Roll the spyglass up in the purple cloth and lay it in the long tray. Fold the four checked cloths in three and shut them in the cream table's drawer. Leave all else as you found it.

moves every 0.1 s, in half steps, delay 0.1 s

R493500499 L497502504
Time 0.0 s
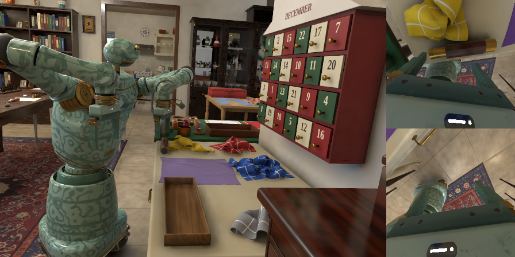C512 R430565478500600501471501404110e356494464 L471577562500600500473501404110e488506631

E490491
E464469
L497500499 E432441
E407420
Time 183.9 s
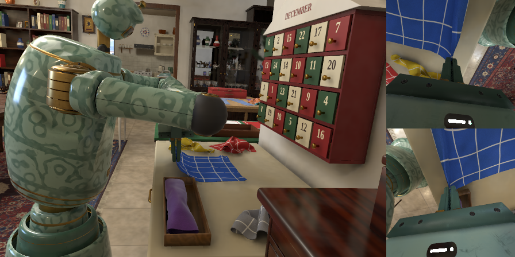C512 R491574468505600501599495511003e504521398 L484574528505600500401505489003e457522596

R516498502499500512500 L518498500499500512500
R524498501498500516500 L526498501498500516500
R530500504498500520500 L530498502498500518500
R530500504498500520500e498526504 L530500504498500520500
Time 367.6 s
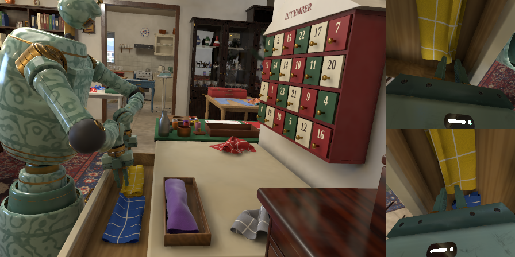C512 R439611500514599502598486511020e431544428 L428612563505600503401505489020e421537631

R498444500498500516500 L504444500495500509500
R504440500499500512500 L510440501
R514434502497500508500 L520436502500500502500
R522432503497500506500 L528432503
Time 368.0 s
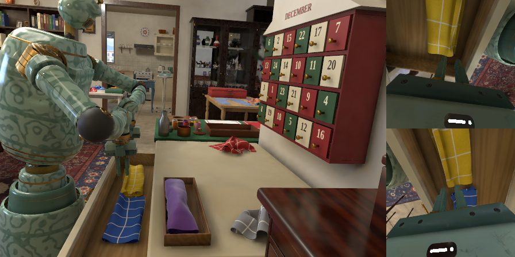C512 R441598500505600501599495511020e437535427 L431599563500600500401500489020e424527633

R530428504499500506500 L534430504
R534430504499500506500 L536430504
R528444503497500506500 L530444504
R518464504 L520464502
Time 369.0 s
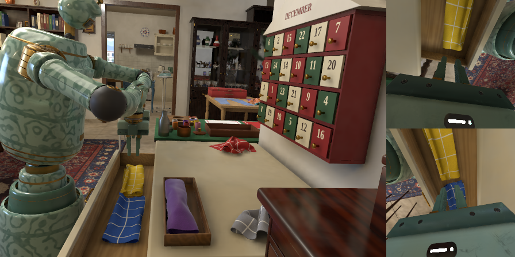C512 R449582501500600500599500511020e443523428 L440583564500600500401500489020e427514635

L496504498
hold
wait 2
B501500500
B504500500
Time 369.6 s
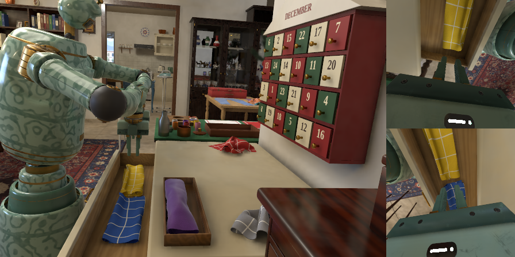C512 R449582501500600500599500511020e443523428 L440583564500600500401500489020e427515634

L498500500 B508500500
B512500500
B515500501
B518500501
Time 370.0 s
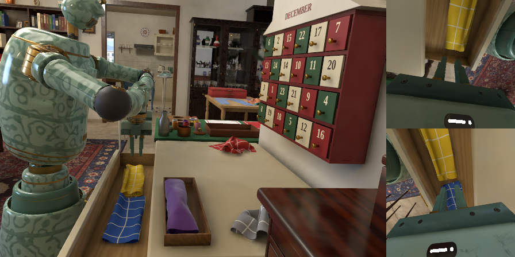C512 R453582501500600500599500511020e447523429 L445583565500600500401500489020e432515635

B519501501
B520501501
B520500501
B518500500
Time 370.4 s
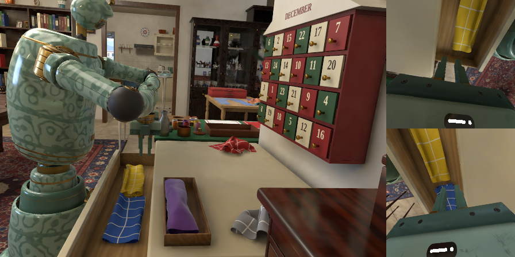C512 R462582503500600500599500511020e456523430 L453583566500600500401500488020e439515636

B516500500
R496500501 B513500501
B510500501
hold
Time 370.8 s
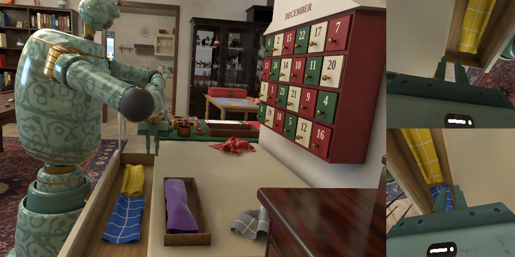C512 R467582504500600500599500512020e462523431 L459583567500600500401500488020e445515637

hold
hold
hold
hold
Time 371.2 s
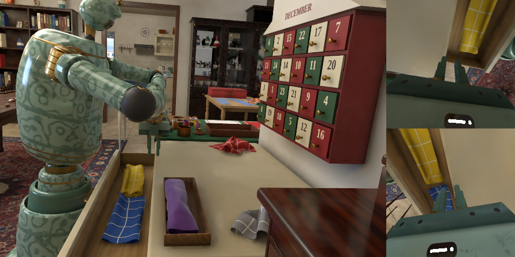C512 R467582504500600500599500512020e462523431 L459583567500600500401500488020e445515637

L508494501500498500514
R496500499 L520488505500496500500
L541480507500492500500
L560472508500488500500
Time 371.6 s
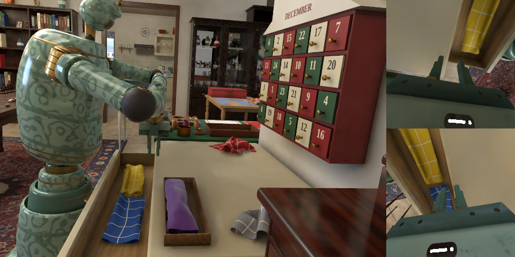C512 R467582504500600500599500512020e462523431 L464581568500600500401500485034e445513637

L571470509500486500500
L573474509500484498500
L575480510500484498500
L575482510500486498500
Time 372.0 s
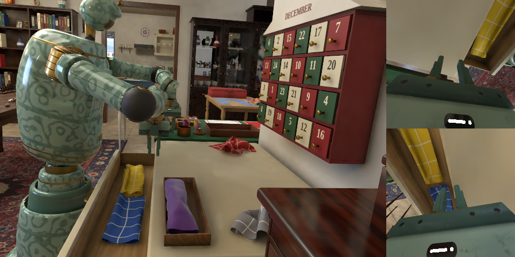C512 R467582503500600500599500512020e462523431 L477575570500600500403500476034e447509636

L575488510500486500500
L575492510500486500500
L575498510500484498500
L573504509500484498500
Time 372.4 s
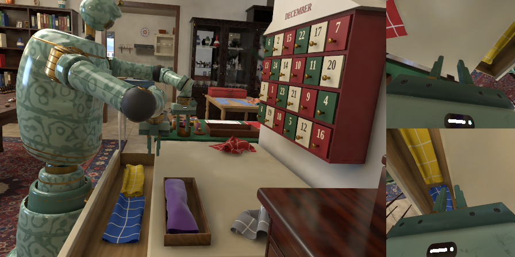C512 R467582503500600500599500512020e462523431 L496573572499600500407499464034e451507630

L574508507500484500500
L574512507500484500500
L576518508500484498500
L574524507500484498500
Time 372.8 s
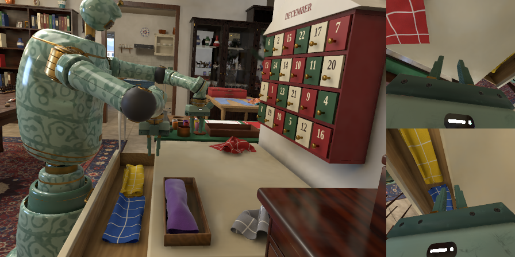C512 R467582503500600500599500512020e462523431 L511575574498600499411498455034e454509623

L570528507500484498500
L562528506500486498500
L540522499500492498500
L517516496500496498500
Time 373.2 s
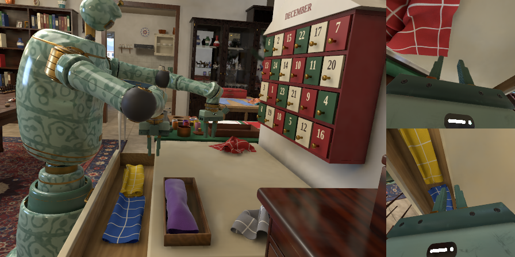C512 R467582503500600500599500512020e462523431 L527581575497600499416497445034e459514606

L500508498500498498500
hold
hold
hold
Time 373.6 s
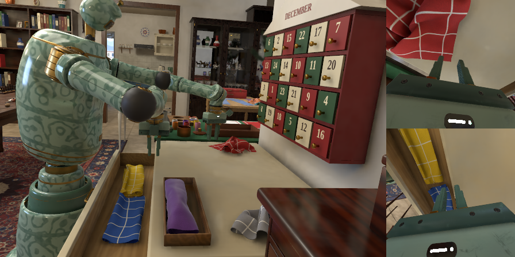C512 R467582504500600500599500512020e462523431 L529582575498600499417497444034e460515603

hold
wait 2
L485496494
hold
hold
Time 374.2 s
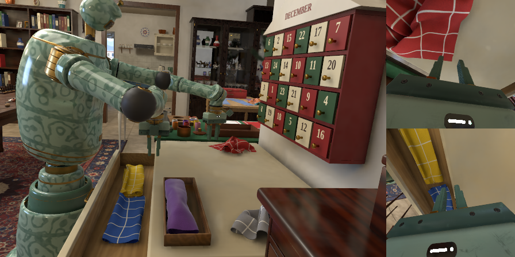C512 R467582503500600500599500512020e462523431 L529582576498600499418498443034e460515603

hold
L487502494498502498500
L486510496
L488520498497498496500
L488528500495496495500
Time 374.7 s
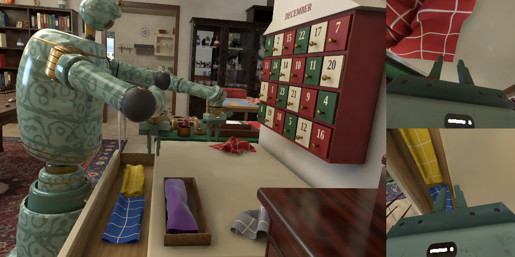C512 R467582503500600500599500512020e462523431 L529585576499600498418498442034e459516603

L488526500495498495500
L486520496495500495500
L487512494
L485508494
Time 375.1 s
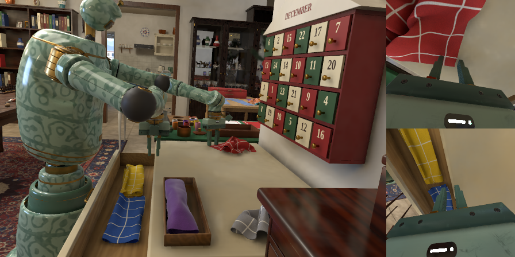C512 R467582504500600500599500512020e462523431 L530590577501600495420498440034e458519605

L485502492
L485500492500502500500
hold
hold
